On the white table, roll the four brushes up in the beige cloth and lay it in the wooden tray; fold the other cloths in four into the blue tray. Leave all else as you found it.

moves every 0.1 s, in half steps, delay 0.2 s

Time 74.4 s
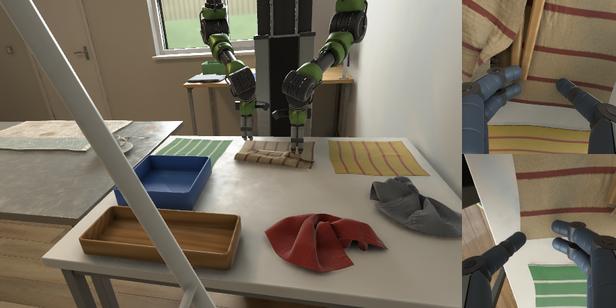C525 R511605516500600500478500402030t500476645i512523647m488523646e484511572 L553606482500600500522500598040t500529645i512472647m488472647e602516523

L537500493
L535500495
L531500495
L528500497
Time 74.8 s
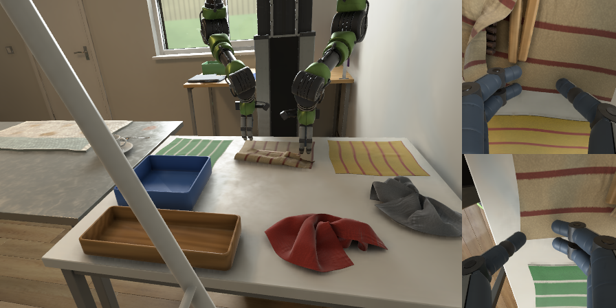C525 R511605516500600500478500402030t500476645i512523647m488523646e484511572 L559606480500600500522500598040t500529645i512472647m488472647e604515526

L524500496
L522500496
hold
hold
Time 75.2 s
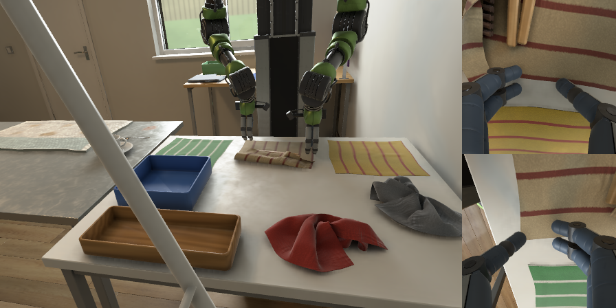C525 R511605516500600500478500402030t500476645i512523647m488523646e484511572 L564606479500600500522500598040t500529645i512472647m488472647e605515527

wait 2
L500492496t500501500i500499500m500499500
L499486492
L495478486
L494474483
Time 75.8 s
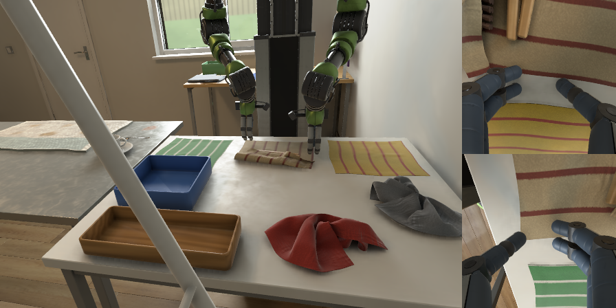C525 R511605516500600500478500402030t500476645i512523647m488523646e484511572 L565605479500600500522500598041t500529645i512471647m488472647e605515527

L492474479
L490476477
L486482475
L483486472
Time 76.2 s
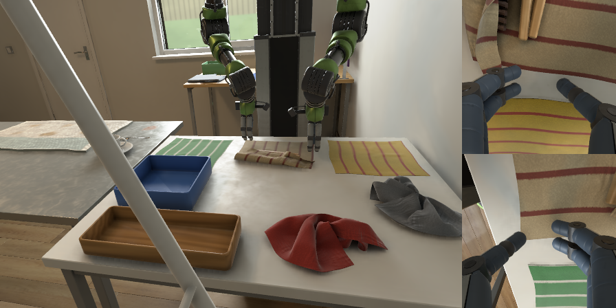C525 R511605516500600500478500402030t500476645i512523647m488523646e484511572 L563601476500600500522500598042t500530645i512471647m488471647e604515526

L477492470
L471496469
L465498467
L463498468
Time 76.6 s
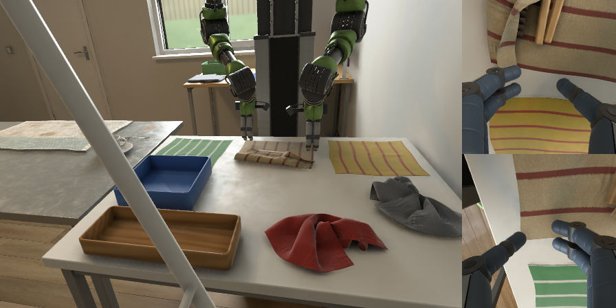C525 R511605516500600500478500402030t500476645i512523647m488523646e484511572 L560599471500600500522500598042t500530645i512471647m488471647e600516521

L464498473500498500500
L468498479
L477504486
L483510490
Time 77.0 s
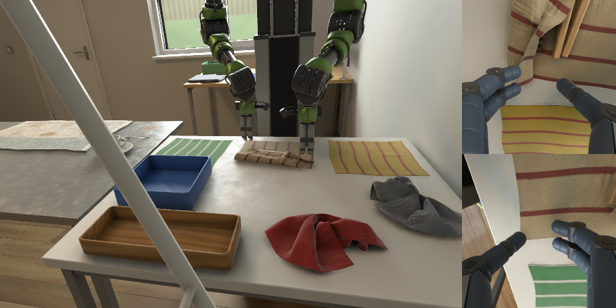C525 R511605516500600500478500402030t500476645i512523647m488523646e484511572 L554599465500600500522500598042t500530645i512471647m488471647e596515515

L490520495
L492526497
L496530500
L498528500
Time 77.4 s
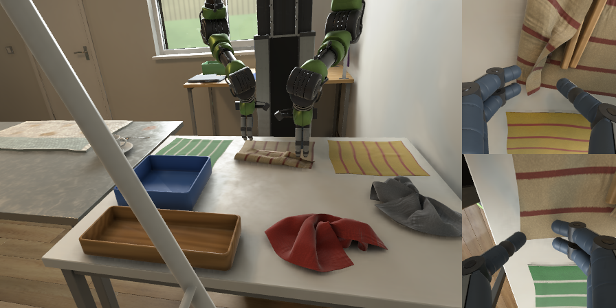C525 R511605516500600500478500402030t500476645i512523647m488523646e484511572 L551601463500600500521500598042t500530645i512471647m488471647e593515511

L498518500
hold
hold
hold
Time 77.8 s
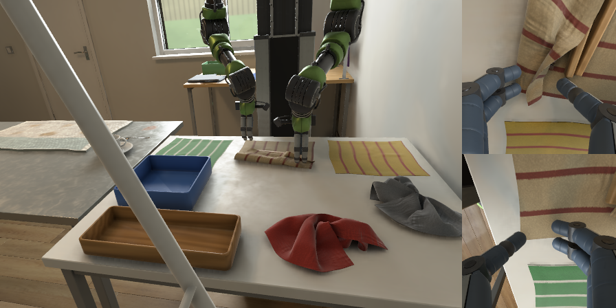C525 R511605516500600500478500402030t500476645i512523647m488523646e484511572 L550606463500600500521500598042t500530645i512471647m488471647e592514510

L502500502t500495500i500506500m500505500
hold
L502500502t500495500i500506500m500505500
Lt500495500i500506500m500505500
Lt500495500i500506500m500505500
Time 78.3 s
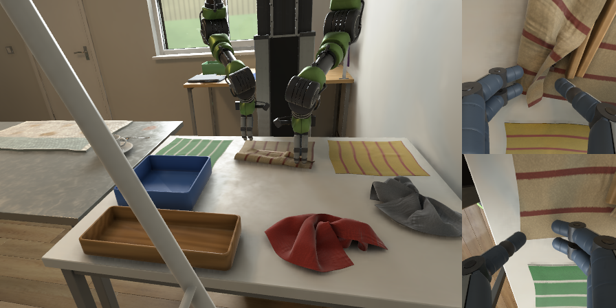C525 R511605516500600500478500402030t500476645i512523647m488523646e484511572 L550606463500600500521500598033t500526645i512476647m488475647e592514510

Lt500495500i500506500m500505500
Lt500495500i500506500m500505500
Lt500495500i500506500m500505500
Lt500495500i500506499m500505500
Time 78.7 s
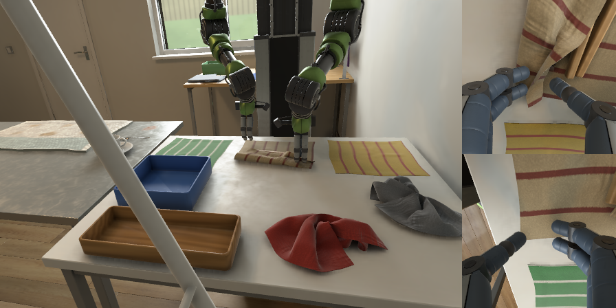C525 R511605516500600500478500402030t500476645i512523647m488523646e484511572 L550606463500600500521500598021t500520645i512482647m488481647e592514510

Lt500495500i500506499m500505500
Lt500495500i500506500m500505500
Lt500495500i500505500m500505500
Lt500495500i500505500m500505500
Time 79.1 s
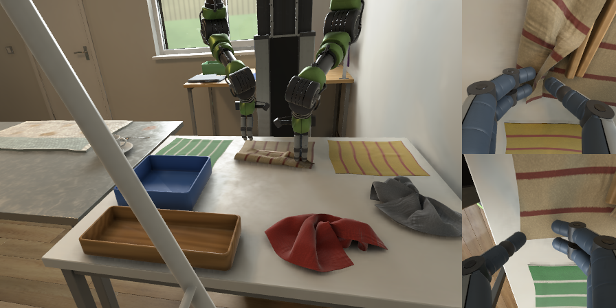C525 R511605516500600500478500402030t500476645i512523647m488523646e484511572 L550606463500600500521500598009t500514645i512489646m488486647e592514510

Lt500495500i500505500m500506500
Lt500495500i500505500m500506500
Lt500495500i500505500m500506500
Lt500495500i500505500m500506500
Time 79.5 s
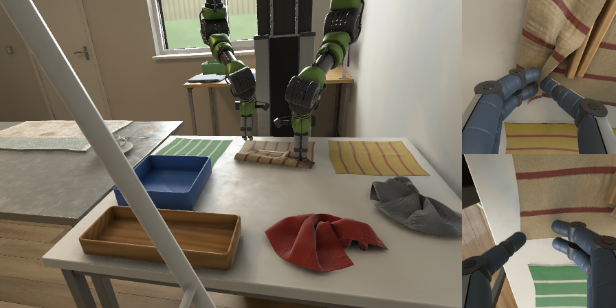C525 R511605516500600500478500402030t500476645i512523647m488523646e484511572 L550606463500600500521500598000t500508645i512495647m488492647e592514510

Li500503499m500503499
Lt500488494i500511495m500510495
Lt500479488i500519490m500517491
Lt500473483i500524487m500522488
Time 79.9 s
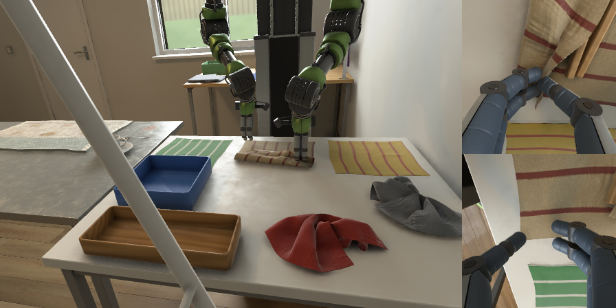C525 R511605516500600500478500402030t500476645i512523647m488523646e484511572 L550606463500600500521500598000t500507647i512495648m488495648e592514510

hold
Li500522488
hold
hold
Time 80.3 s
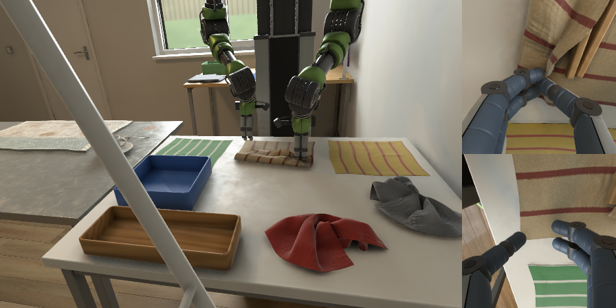C525 R511605516500600500478500402030t500476645i512523647m488523646e484511572 L550606463500600500521500598000t500505645i512498647m488497647e592514510

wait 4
L500498504
hold
hold
hold
L502496504496502500500
L503494506492502501500
L503490510488502503500
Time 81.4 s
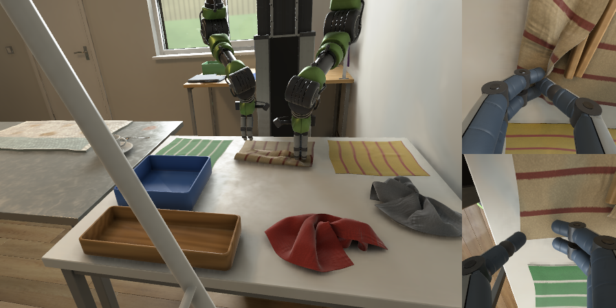C525 R511605516500600500478500402030t500476645i512523647m488523646e484511572 L550606463500600500521500598000t500505645i512498647m488497647e592514510

L505488513484500504500
L504486516482500504500
L504486518480500504500
L504488520478500504500
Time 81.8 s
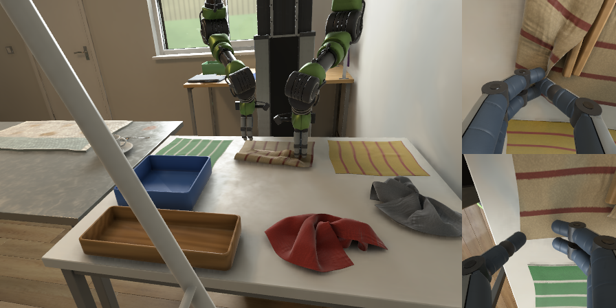C525 R511605516500600500478500402030t500476645i512523647m488523646e484511572 L551604465498600491522509597000t500505645i512498647m488497647e597515516

L506492521475500506500
L508496523475500506500
L508500525475502506500
L508500527473500506500
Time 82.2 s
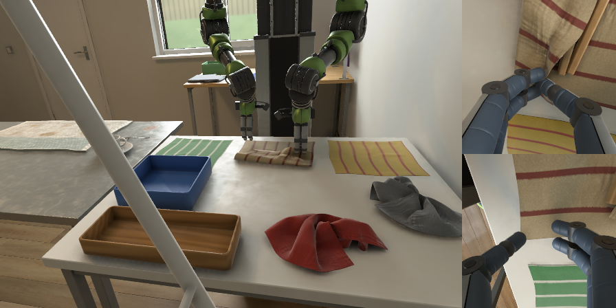C525 R511605516500600500478500402030t500476645i512523647m488523646e484511572 L551602468496597478522523595000t500505645i512498647m488497647e604515525

L507500529473500506500
L507500531473500506500
L507500531473500506500
L507502531473500506500
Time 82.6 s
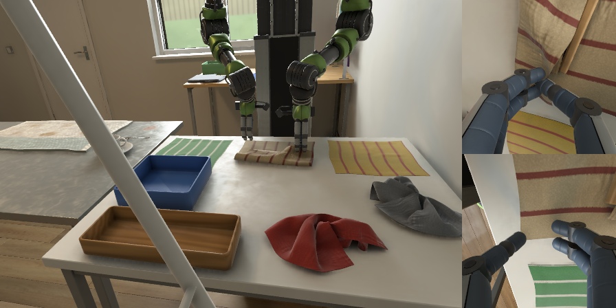C525 R511605516500600500478500402030t500476645i512523647m488523646e484511572 L553602472493593463521538590000t500505645i512499647m488497647e612514532

L507502529475500506500
L508506527476500504500
L508508525478500504500
L506512525480500504500
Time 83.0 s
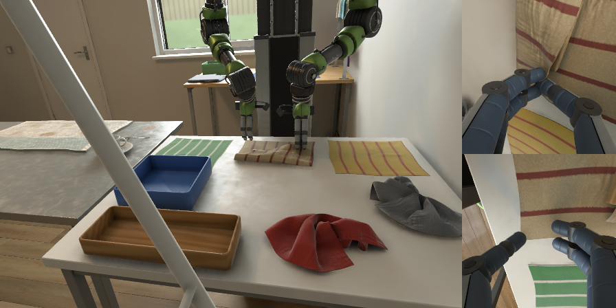C525 R511605516500600500478500402030t500476645i512523647m488523646e484511572 L554603477491586449520552583000t500505645i512499647m488497647e621512536

L506514523482502504500
L504514520484502504500
L504512518487502505500
L503508512492500503500
